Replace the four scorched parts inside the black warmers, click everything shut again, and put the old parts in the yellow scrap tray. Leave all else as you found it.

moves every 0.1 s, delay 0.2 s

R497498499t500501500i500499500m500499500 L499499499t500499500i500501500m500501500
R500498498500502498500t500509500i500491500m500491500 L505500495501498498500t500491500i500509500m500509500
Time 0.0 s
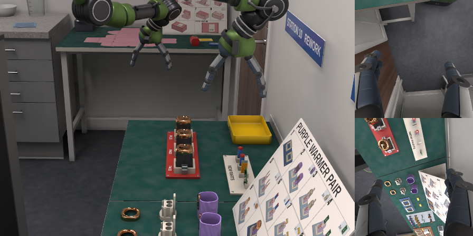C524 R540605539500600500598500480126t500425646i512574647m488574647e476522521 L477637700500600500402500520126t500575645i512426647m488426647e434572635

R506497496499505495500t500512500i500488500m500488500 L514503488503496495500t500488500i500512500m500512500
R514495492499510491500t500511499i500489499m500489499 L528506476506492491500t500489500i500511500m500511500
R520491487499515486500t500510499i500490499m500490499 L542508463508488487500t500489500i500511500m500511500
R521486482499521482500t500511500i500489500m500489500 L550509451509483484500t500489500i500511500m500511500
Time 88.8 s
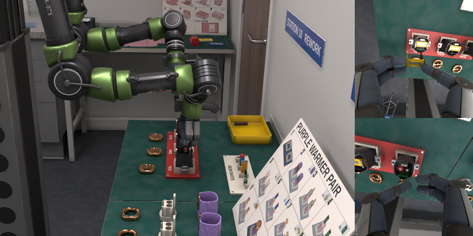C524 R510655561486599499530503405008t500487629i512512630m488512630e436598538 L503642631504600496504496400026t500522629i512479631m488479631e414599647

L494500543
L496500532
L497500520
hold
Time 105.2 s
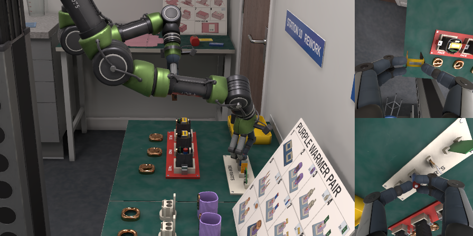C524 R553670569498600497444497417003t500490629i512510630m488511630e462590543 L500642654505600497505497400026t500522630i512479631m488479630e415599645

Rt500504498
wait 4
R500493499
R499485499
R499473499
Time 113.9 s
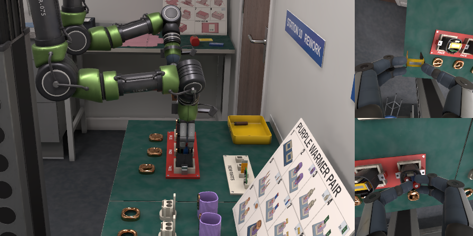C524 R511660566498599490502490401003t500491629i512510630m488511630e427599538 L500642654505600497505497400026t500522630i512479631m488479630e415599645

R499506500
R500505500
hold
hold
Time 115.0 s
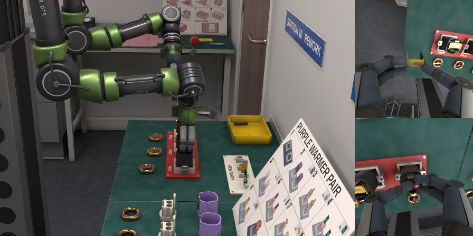C524 R511662566498599490502490401003t500491629i512510630m488511630e427599538 L500642654505600497505497400026t500522630i512479631m488479630e415599645

Rt500493500i500506500m500505500
Rt500493500i500506500
hold
hold
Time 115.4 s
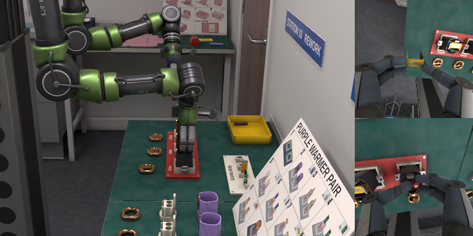C524 R511662565498599490502490401009t500487629i512513630m488513630e427599538 L500642654505600497505497400026t500522630i512479631m488479630e415599645

hold
R499497500 L499500497
R499489500 L500500488
R499480496i500499500 L502501476
R499474481501501499500 L504501460
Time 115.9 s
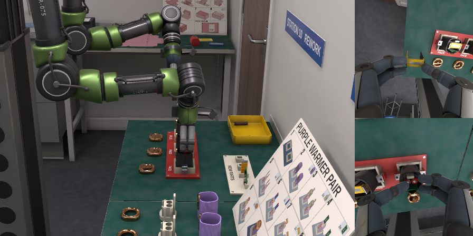C524 R511662565498599490502490401017t500482629i512517630m488516630e427599538 L500642654505600497505497400026t500522630i512479631m488479630e415599645

R499473462503501499500 L506502445
R499478443505502498500 L506502433500501501500
R498483432506502498500 L507502426
R498488428507502497500 L507502422499501501500
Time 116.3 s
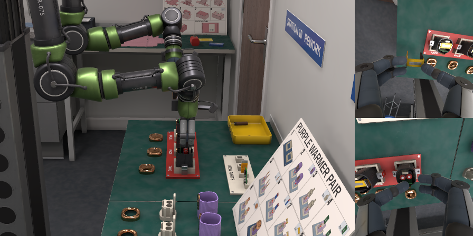C524 R511656561499600491502491400017t500482629i512516630m488516630e426599538 L501643644505600497505497400026t500522630i512479631m488479630e414599646

R498490430506502497500 L508503420499501501500
R498492438505501497500 L508503420499502501500
R498493447504501498500 L508503420499502501500
R498495459 L508502420499502501500
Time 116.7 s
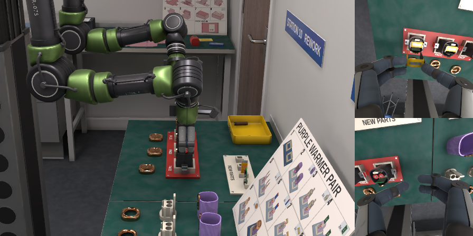C524 R511651539501600499499499400017t500482629i512516630m488516630e425599537 L504644620503600498504498400026t500522630i512479631m488479630e416599648

R499496470 L508502420499501502500
R499497482501500500500 L507502422
L507502427498501501500
L506502435t500476484
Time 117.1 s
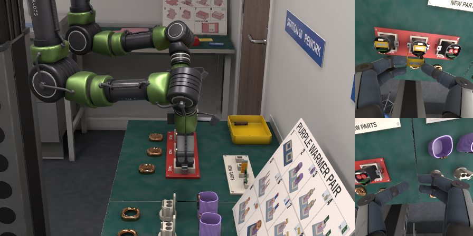C524 R510649525503600503498503400017t500482629i512516630m488516630e427599535 L507645595501600498502498400026t500522630i512479631m488479630e426599646

L505502446t500476483
L503504461
L502505475
L501504487
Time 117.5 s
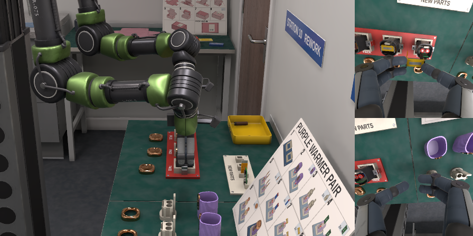C524 R510649522503600503498503400017t500482629i512516630m488516630e428599535 L509646574500600497502497400026t500522629i512479631m488479631e435598639

L500502495
L499501499500500500500
hold
hold
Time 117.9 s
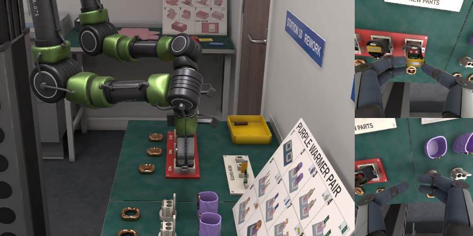C524 R510649522503600503498503400017t500482629i512516630m488516630e428599535 L510648567500600497501497400026t500522629i512479631m488479631e438597636

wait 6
L499499501
R499499502
L499499502
hold
hold
